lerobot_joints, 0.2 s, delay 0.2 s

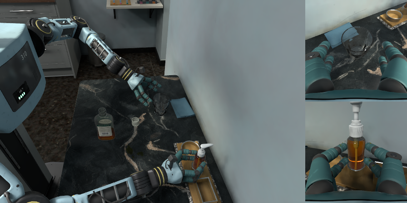R joints 39 28 -61 66 79 16 62, 696 -118 78, 91 41 -4, 41 -91 1, 35, tips 18 -25 131, 19 26 131, -19 26 131, -19 -25 131. L joints 39 75 -67 121 14 -29 151, 533 234 97, 79 -30 -53, -36 -93 -1, 106, tips 19 61 132, 19 -61 131, -19 -61 132, -19 61 132. Torso joints 613. Base. Camera 520 -533 717, 1 76 -65, 100 1 3
{"right_j1.pos": 39.1, "right_j2.pos": 28.4, "right_j3.pos": -60.8, "right_j4.pos": 66.3, "right_j5.pos": 78.9, "right_j6.pos": 16.2, "right_j7.pos": 61.6, "right_grip.pos": 31, "right_thumb_x.pos": 18.0, "right_thumb_y.pos": -25.1, "right_thumb_z.pos": 130.8, "right_index_x.pos": 18.6, "right_index_y.pos": 25.9, "right_index_z.pos": 130.6, "right_middle_x.pos": -18.6, "right_middle_y.pos": 25.8, "right_middle_z.pos": 130.7, "right_ring_x.pos": -18.6, "right_ring_y.pos": -25.3, "right_ring_z.pos": 131.0, "left_j1.pos": 39.1, "left_j2.pos": 74.5, "left_j3.pos": -67.2, "left_j4.pos": 120.7, "left_j5.pos": 13.9, "left_j6.pos": -28.7, "left_j7.pos": 151.4, "left_grip.pos": 95, "left_thumb_x.pos": 18.8, "left_thumb_y.pos": 61.1, "left_thumb_z.pos": 131.6, "left_index_x.pos": 18.6, "left_index_y.pos": -60.9, "left_index_z.pos": 131.4, "left_middle_x.pos": -18.6, "left_middle_y.pos": -60.8, "left_middle_z.pos": 131.7, "left_ring_x.pos": -18.6, "left_ring_y.pos": 60.7, "left_ring_z.pos": 131.8, "t1.pos": 612.6, "forward.pos": 0.0, "left.pos": 0.0, "turn_left.pos": 0.0}

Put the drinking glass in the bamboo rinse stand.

{"right_j1.pos": 30.6, "right_j2.pos": 35.0, "right_j3.pos": -54.1, "right_j4.pos": 79.3, "right_j5.pos": 85.6, "right_j6.pos": 13.0, "right_j7.pos": 50.9, "right_grip.pos": 54, "right_thumb_x.pos": 18.0, "right_thumb_y.pos": -38.1, "right_thumb_z.pos": 130.8, "right_index_x.pos": 18.6, "right_index_y.pos": 38.6, "right_index_z.pos": 130.6, "right_middle_x.pos": -18.6, "right_middle_y.pos": 38.4, "right_middle_z.pos": 130.7, "right_ring_x.pos": -18.6, "right_ring_y.pos": -39.0, "right_ring_z.pos": 131.0, "left_j1.pos": 40.4, "left_j2.pos": 65.3, "left_j3.pos": -67.7, "left_j4.pos": 111.4, "left_j5.pos": 14.4, "left_j6.pos": -28.8, "left_j7.pos": 148.3, "left_grip.pos": 65, "left_thumb_x.pos": 18.8, "left_thumb_y.pos": 53.5, "left_thumb_z.pos": 132.5, "left_index_x.pos": 18.6, "left_index_y.pos": -49.2, "left_index_z.pos": 133.2, "left_middle_x.pos": -18.6, "left_middle_y.pos": -49.8, "left_middle_z.pos": 133.5, "left_ring_x.pos": -18.6, "left_ring_y.pos": 50.7, "left_ring_z.pos": 133.6, "t1.pos": 612.6, "forward.pos": -0.2, "left.pos": 0.0, "turn_left.pos": 0.0}
